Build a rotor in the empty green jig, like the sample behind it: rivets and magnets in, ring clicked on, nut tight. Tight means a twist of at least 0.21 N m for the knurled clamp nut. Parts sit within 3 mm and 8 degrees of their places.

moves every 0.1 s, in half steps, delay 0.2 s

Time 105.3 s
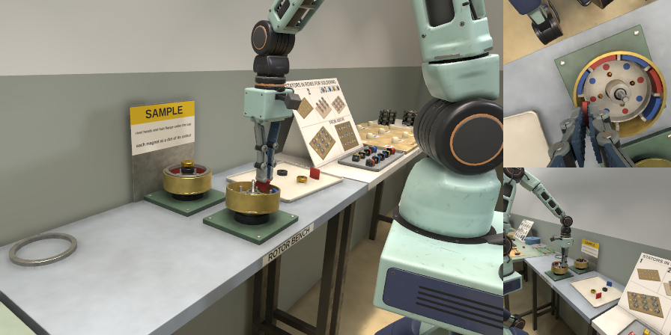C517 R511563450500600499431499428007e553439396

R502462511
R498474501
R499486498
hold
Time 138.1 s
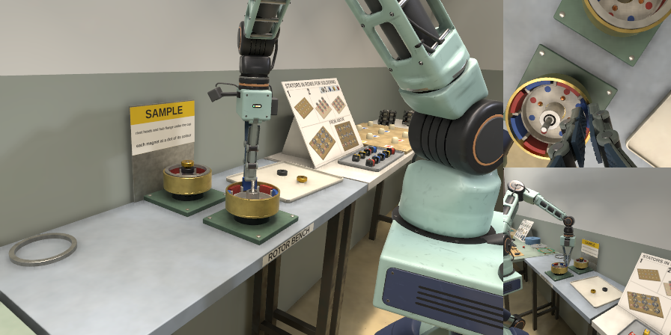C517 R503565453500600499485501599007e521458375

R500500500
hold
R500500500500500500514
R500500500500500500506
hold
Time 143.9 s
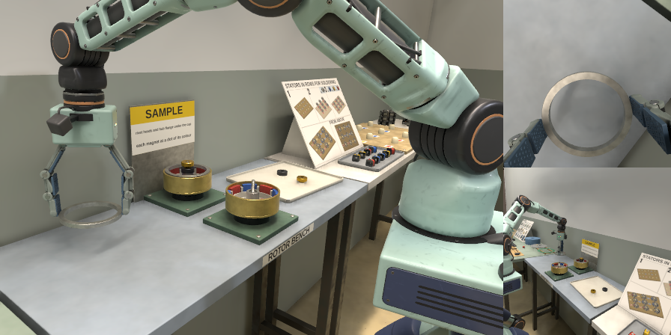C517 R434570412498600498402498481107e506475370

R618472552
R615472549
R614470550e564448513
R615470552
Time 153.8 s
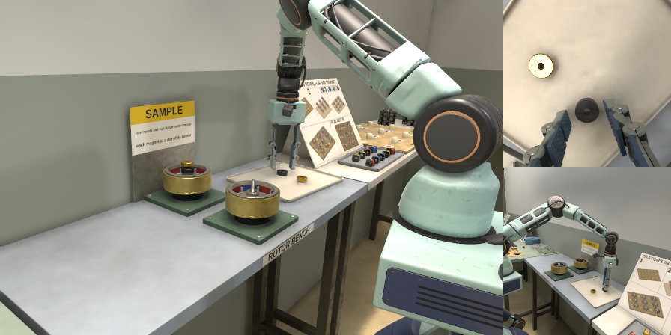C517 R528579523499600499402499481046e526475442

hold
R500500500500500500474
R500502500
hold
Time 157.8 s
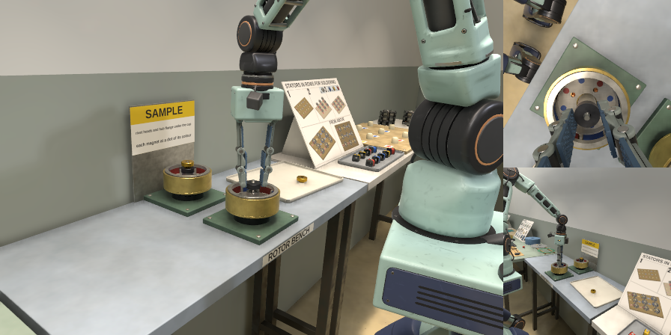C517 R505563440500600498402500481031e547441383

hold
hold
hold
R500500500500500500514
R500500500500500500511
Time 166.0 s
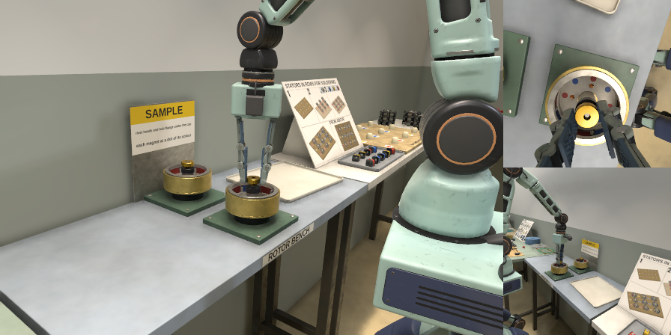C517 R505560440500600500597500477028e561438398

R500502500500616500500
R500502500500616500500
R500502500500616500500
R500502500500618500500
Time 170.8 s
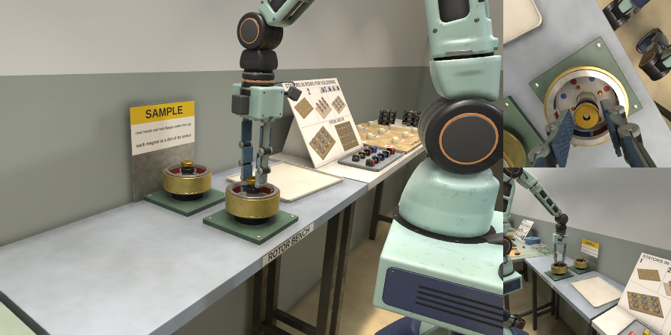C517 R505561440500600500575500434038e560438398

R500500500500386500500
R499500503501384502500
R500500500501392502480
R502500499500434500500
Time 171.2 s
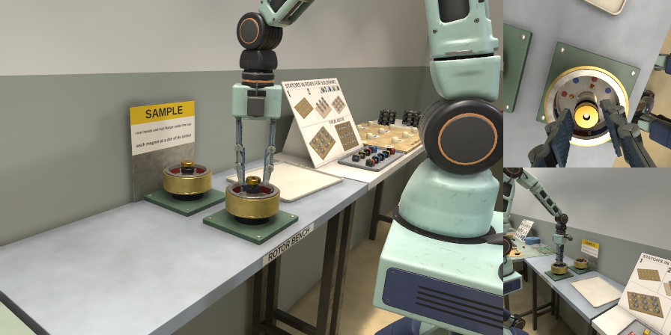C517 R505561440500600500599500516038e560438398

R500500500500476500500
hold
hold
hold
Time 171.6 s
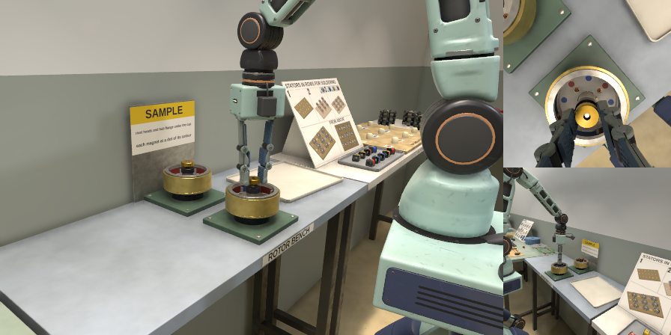C517 R505561440500600500590500544029e561438398

R500500500500508500500
R500500500500548500500
R500500500500592500500
R500500500500612500500
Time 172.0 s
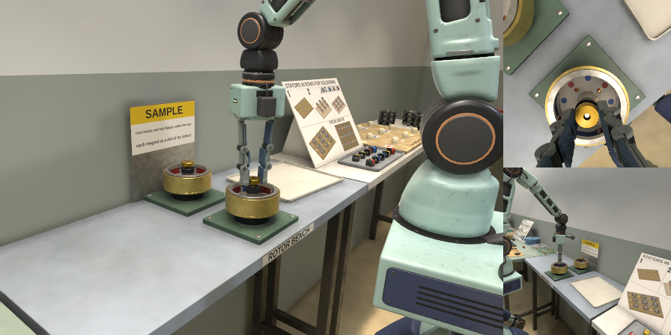C517 R505561440500600500595500530028e560438398

R500500500500614500500
R500500500500616500500
R500500500500614500500
R500500500500616500500
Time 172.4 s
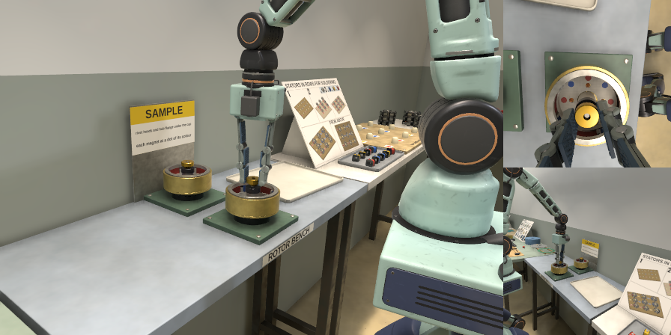C517 R505561440500600500585500448028e560438397

R500500500500616500500
R500500500500616500500
R500500500500616500500
R502500499500616500500e493500490
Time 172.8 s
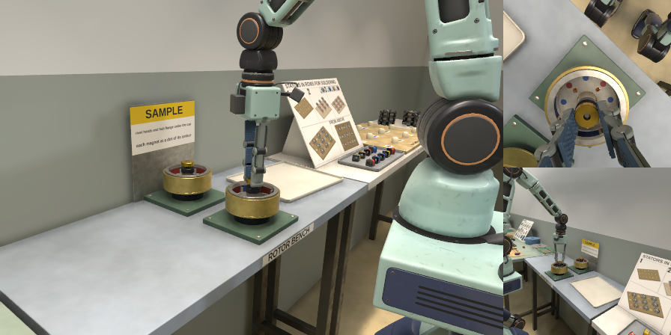C517 R504561440500600500514500401028e559438397

R502500499500616500500
R502500499500616500500
R502500499500616500500
R502500499500616500500
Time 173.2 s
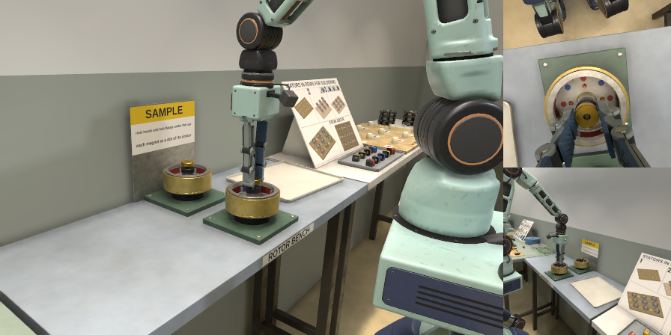C517 R505561440500600500433500426028e558438395

R502500499500616500500
R502500499500616500500
R500500500500616500500
R500500500500614500500
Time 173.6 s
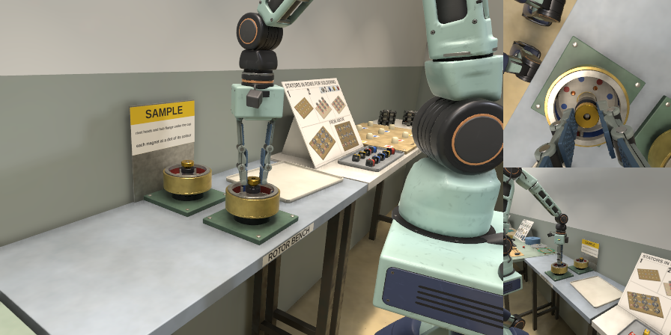C517 R505561440500600500400500493028e557438394

R500500500500616500500
R500500500500616500500e491502487
R500500500500616500500
R500500500500614500500
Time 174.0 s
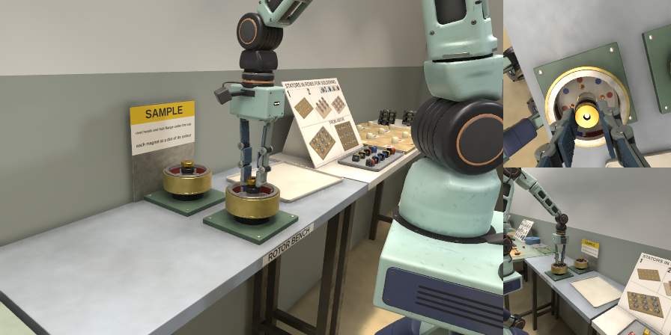C517 R505561440500600499430501572028e556438393

R500500500500608500500
R500500500500568500500
hold
hold
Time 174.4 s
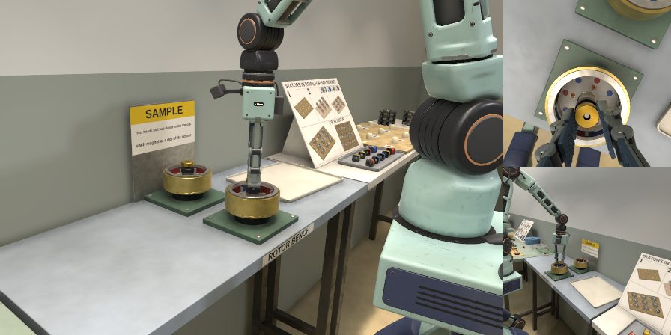C517 R505561440500600499503501600028e554439390

R500500500500500500500
hold
R500500500500500500514
R500500500500500500510
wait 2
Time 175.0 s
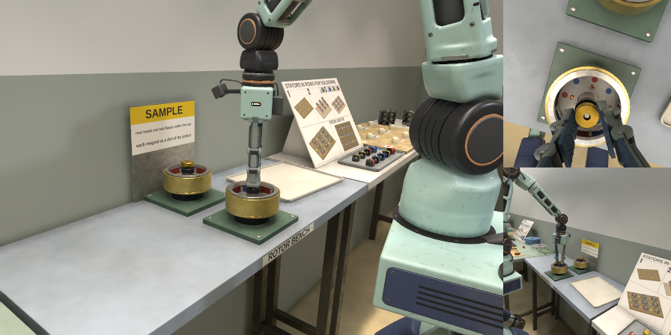C517 R505561440500600499507501600033e554439390

R500500500500492500500
R500500500500452500500
R500500500500408500500
R500500500500388500500
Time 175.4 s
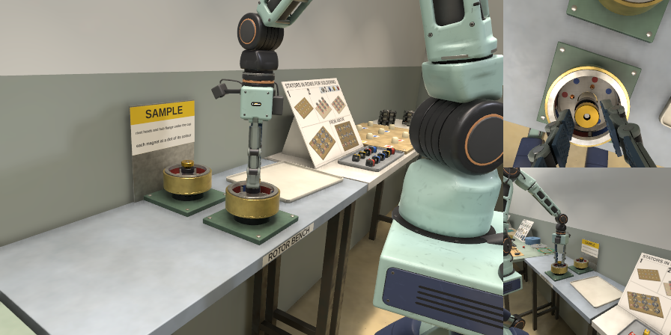C517 R505561440500600499505501600038e554439390

R500500500500384500500
R500500500500384500500
R500500500500386500500
R500500500500384500500
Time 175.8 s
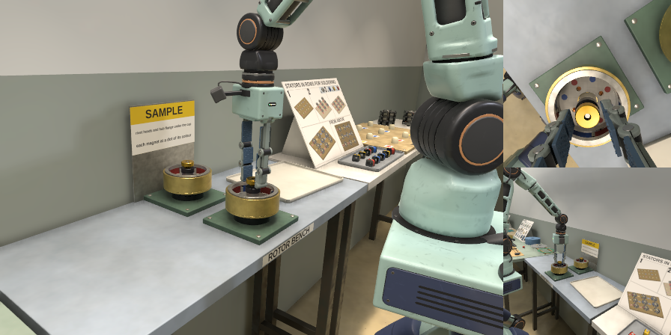C517 R505561440500600500434500575038e556438392

R500500500500386500500
R500500500500386500500
R500500500500386500500
R500500500500386500500
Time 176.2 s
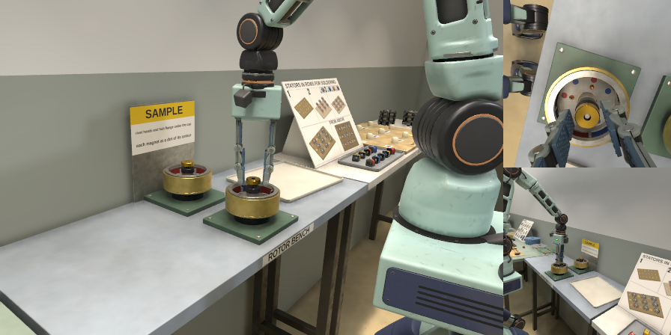C517 R505561440500600500401500487038e558438395

R500500500500384500500
R500500500500382500500
R500500500500384500500
R500500500500384500500
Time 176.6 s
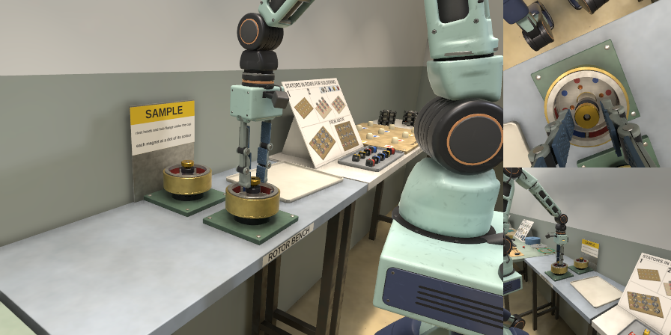C517 R505561440500600500437500422038e559438396

R500500500500386500500
R500500500500386500500
R500500500500386500500
R500500500500386500500e496500498
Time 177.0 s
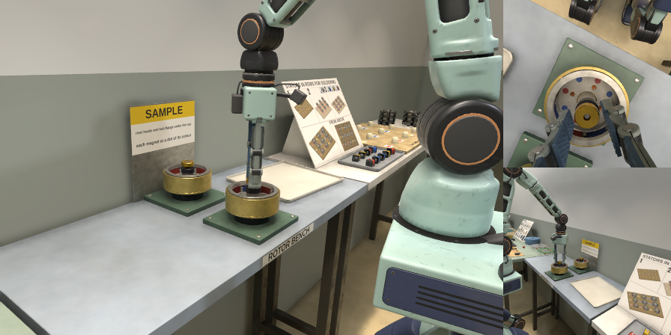C517 R505561440499600500520500402038e559438397

R500500500500384500500
R500500500502382499500
R501500502502386499500
R500500500500384500500
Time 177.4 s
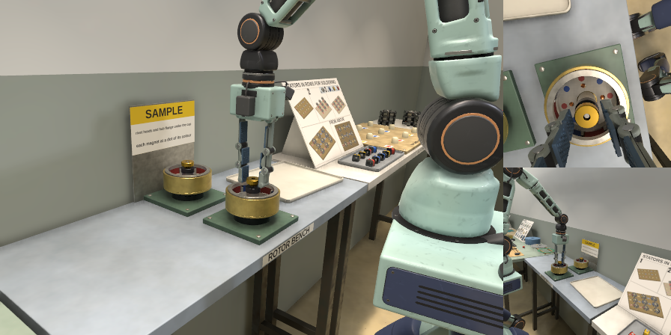C517 R505561440500600499588500452038e559438397

R500500500500394500480
R500500500500434500500
R500500500500476500500
hold
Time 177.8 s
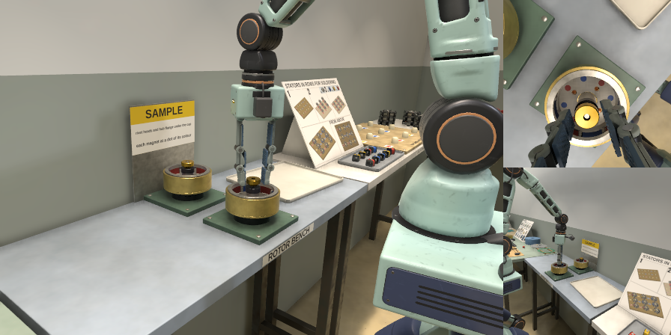C517 R505561440500600500594500534035e560438398

hold
hold
R500500500500508500500
R500500500500548500500
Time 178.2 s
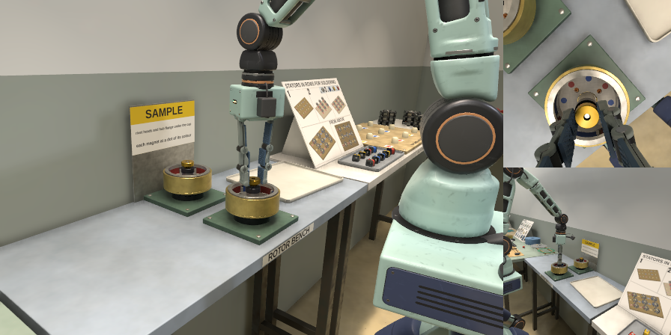C517 R505561440500600500590500544028e560438398

R500500500500592500500
R500500500500612500500
R500500500500614500500
R500500500500618500500
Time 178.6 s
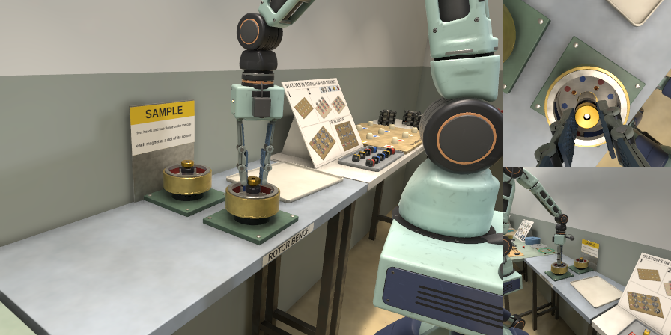C517 R505561440500600500600500509028e560438398

R500500500500614500500
R500500500500616500500
R500500500500614500500
R500500500500616500500
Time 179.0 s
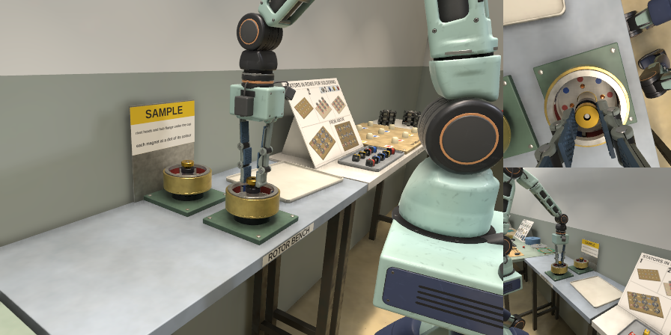C517 R505561440500600500571500430028e559438397

R500500500500614500500
R500500500500614500500
R500500500500616500500
R500500500500616500500
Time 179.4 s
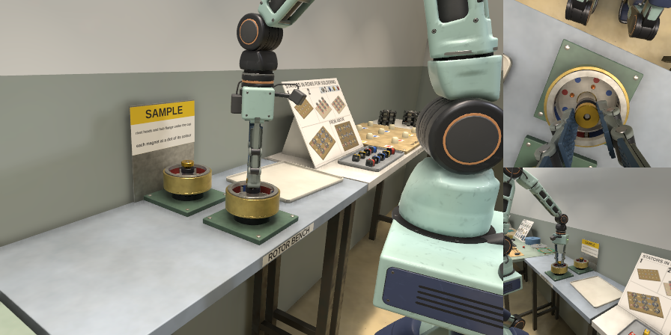C517 R505561440500600500493500400028e559438396

R500500500500616500500e492502488
R500500500500616500500
R500500500500616500500
R500500500500616500500
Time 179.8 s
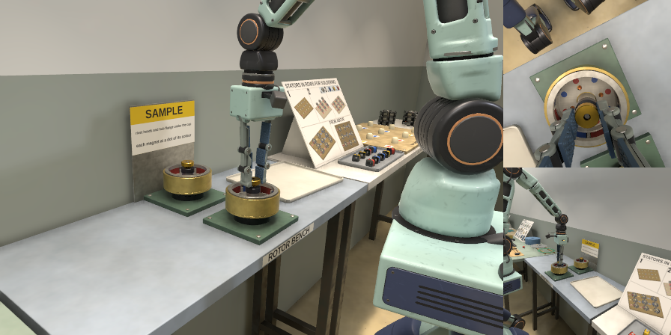C517 R505561440500600500419500441028e558438395

R500500500500616500500
R500500500500616500500
R500500500500614500500
R500500500500614500500
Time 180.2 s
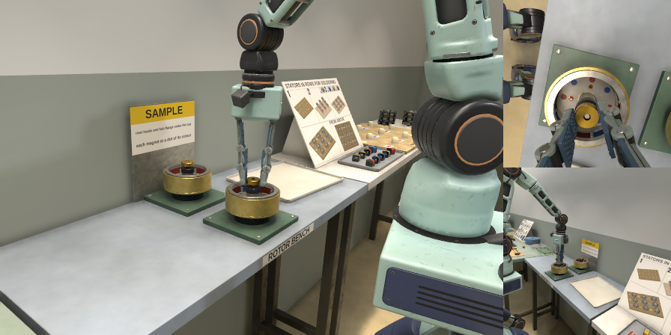C517 R505561440500600500403500525028e557438393

R500500500500614500500
R500500500500616500500
R500500500500610500500
R500500500500568500500
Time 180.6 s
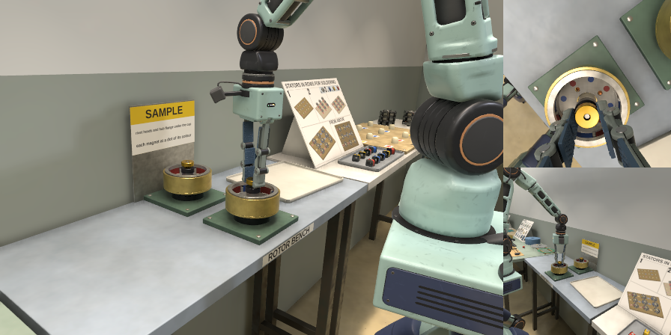C517 R505562440500600500456500590028e555438392

R500500500500524500500e493502493
hold
hold
R500500500500498500514
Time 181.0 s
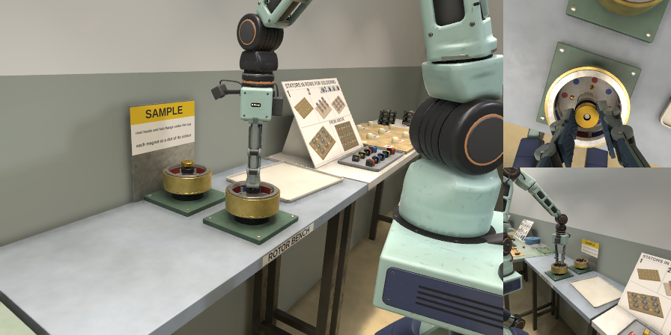C517 R505562440500600500507500600028e554439390

R500500500500498500510
hold
hold
R500500500500492500500
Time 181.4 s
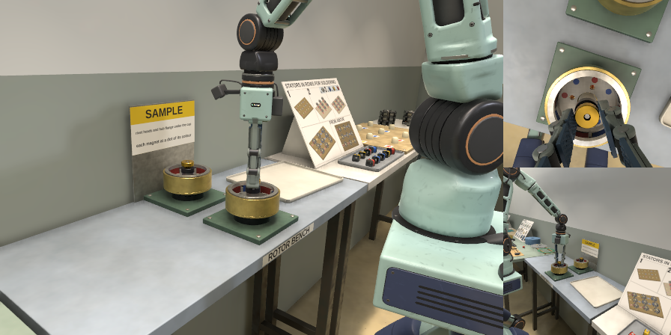C517 R505562440500600500507500600039e554439389

R500500500500452500500
R500500500500410500500
R500500500500390500500
R500500500500386500500
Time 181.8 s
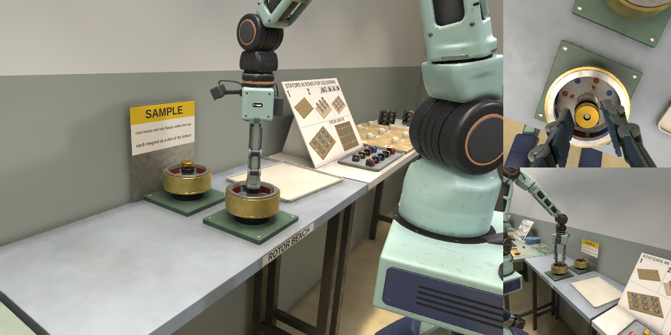C517 R505562440500600500491500600038e554439390

R500500500500384500500
R500500500500382500500
R500500500499386498500
R500500500499386498500
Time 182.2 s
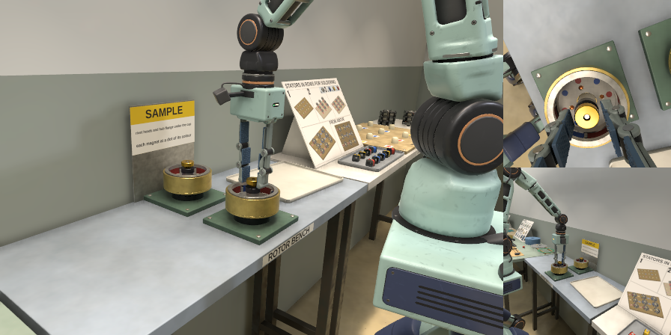C517 R505562440500600500419500558038e556438393

R500500500500386500500
R500500500500386500500
R502500499500384500500
R500500500500384500500
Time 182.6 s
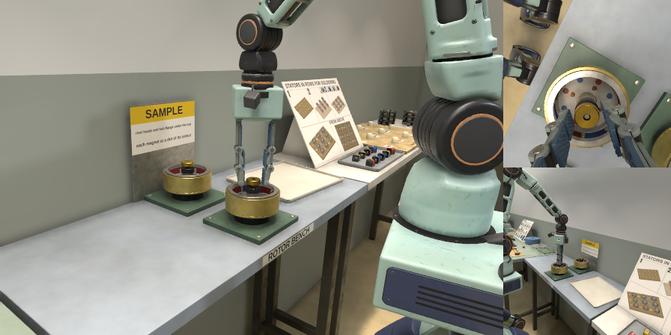C517 R505562440500600500403500476038e557438395

R500500500500386500500
R500500500500384500500
R500500500500386500500
R500500500500384500500
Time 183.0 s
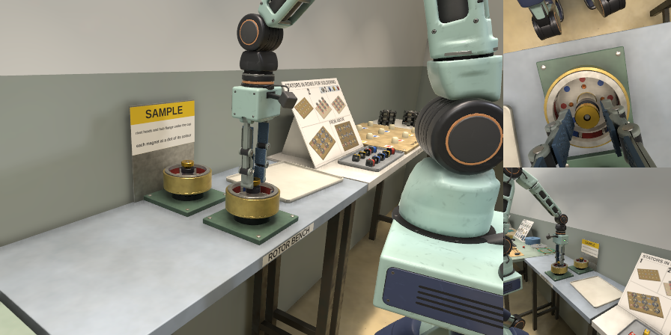C517 R505562440500600500456500410038e558438396

R500500500500386500500
R500500500500384500500
R500500500500382500500
R500500500500386500500
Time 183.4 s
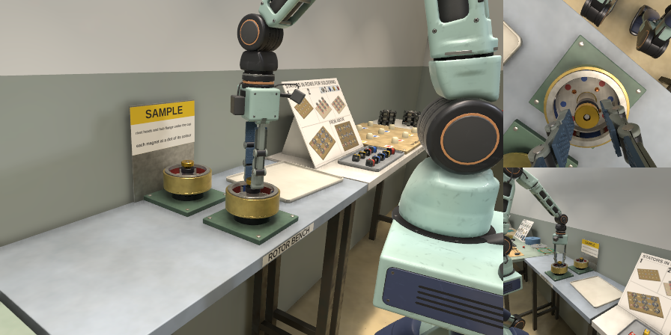C517 R505562440500600500540500408038e559438397

R500500500500384500500e499500498
R500500500500386500500
R499500498500386500500
R501500502500392500480
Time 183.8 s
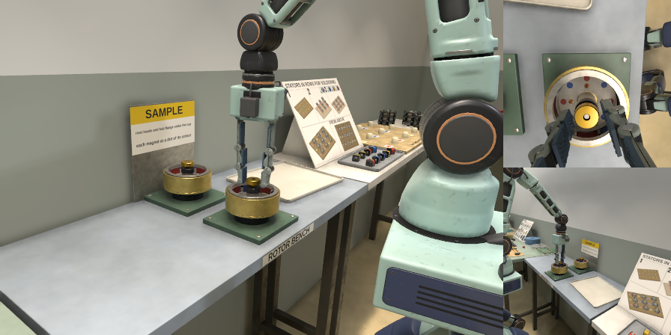C517 R505562440500600500596500473038e560438398

R500500500500434500500
R500500500500478500500
hold
hold
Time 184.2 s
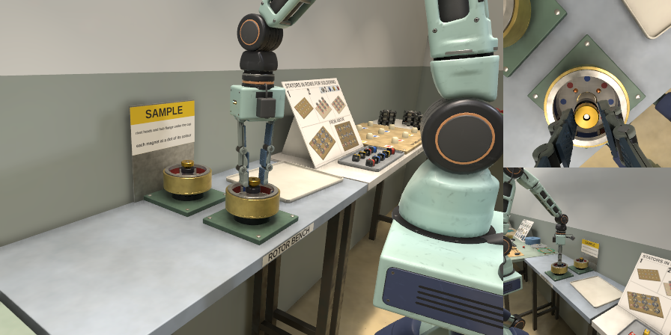C517 R505562440500600500590500543029e560438399

hold
R500500500500508500500
R500500500500548500500
R500500500500592500500
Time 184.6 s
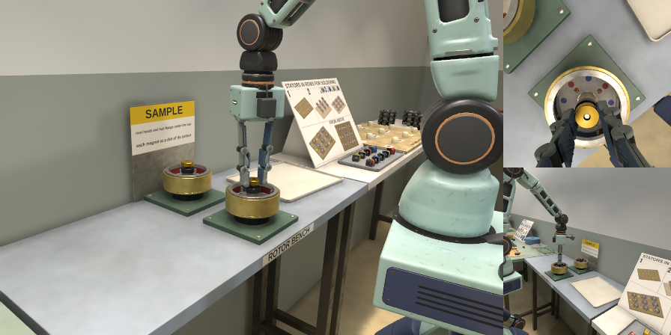C517 R505562440500600500590500544028e560438399

R500500500500610500500
R500500500500616500500
R500500500500614500500
R500500500500616500500
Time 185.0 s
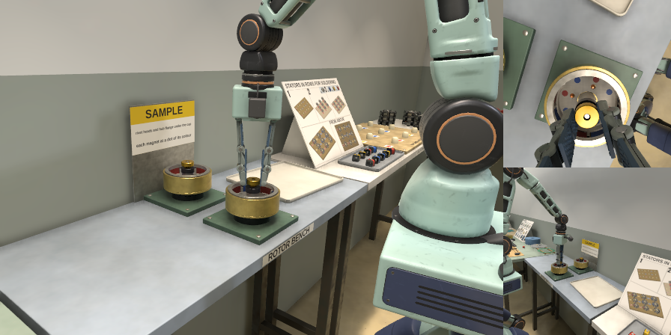C517 R505562440500600500599500488028e560438398

R500500500500618500500
R500500500500618500500
R500500500500614500500
R500500500500616500500
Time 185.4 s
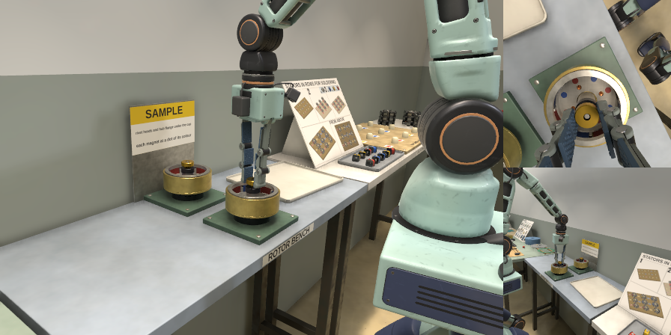C517 R505562440500600500554500416028e559438397

R500500500500614500500
R500500500500616500500
R502500499500614500500e492502488
R502500499500616500500
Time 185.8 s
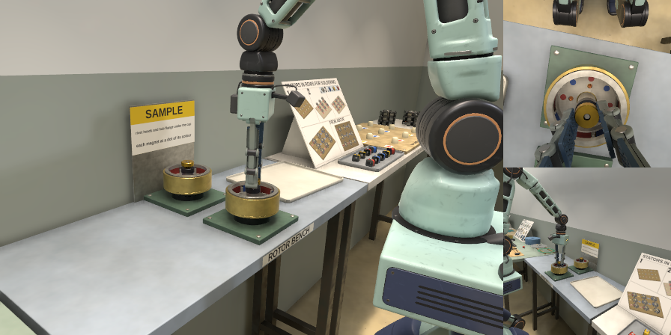C517 R504562440500600500471500404028e558438396

R502500499500616500500
R502500499500616500500
R500500500500616500500
R500500500500616500500
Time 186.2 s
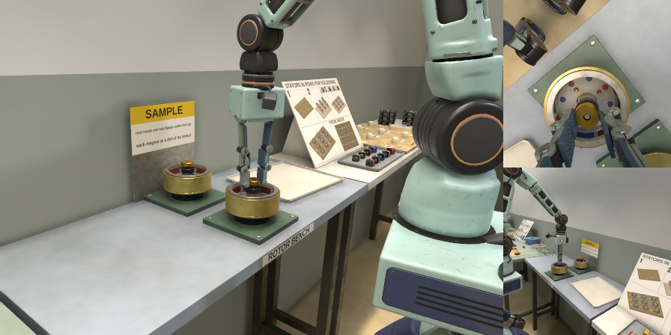C517 R505562440500600500408500461028e557438394

R500500500500616500500
R500500500500614500500
R500500500500616500500
R500500500500616500500
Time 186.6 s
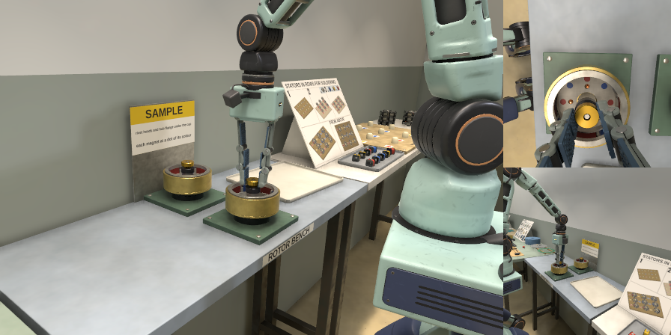C517 R505562440500600500411500545028e556438393

R500500500500614500500
R500500500500608500500
R500500500500566500500
hold
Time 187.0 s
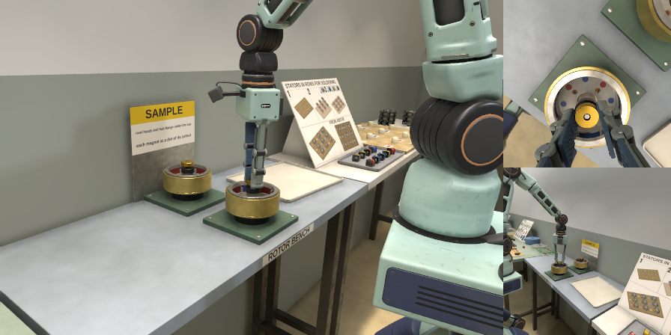C517 R505562440500600500478500598028e554439391

hold
R500500500500500500500
hold
R500500500500500500514
R500500500500500500510
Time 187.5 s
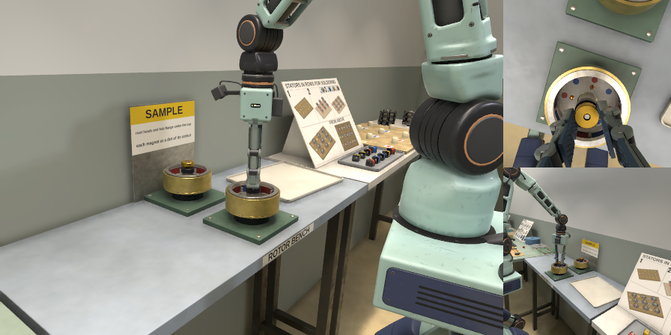C517 R505562440500600500507500600028e554439390

hold
hold
R500500500500492500500
R500500500500452500500
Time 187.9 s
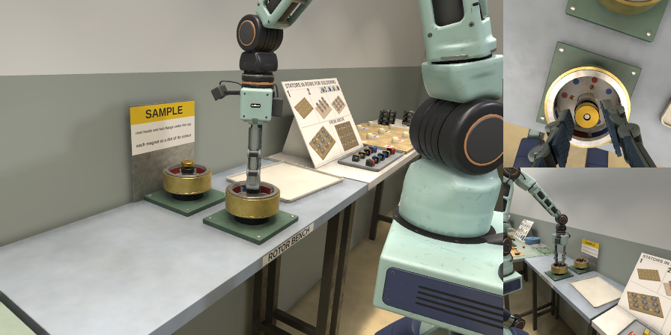C517 R505562440500600500507500600038e554439390

R500500500500410500500
R500500500500390500500
R500500500500390500500
R500500500500386500500
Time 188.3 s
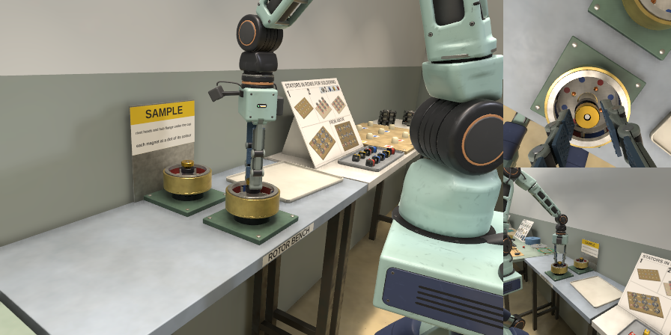C517 R505562440500600500472500596038e555439391

R500498500500384500500
R500498500498386501500
R500500500500388500500
R500502500500388500500
